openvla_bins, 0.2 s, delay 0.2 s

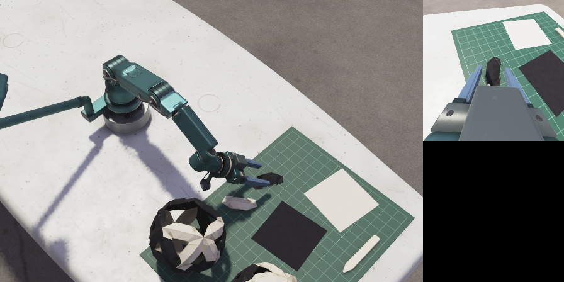R 141 95 1489, 73 19 65, 30 77 -56, 52. Camera 2027, 0 -59 -81

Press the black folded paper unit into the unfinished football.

134 131 135 131 128 128 157
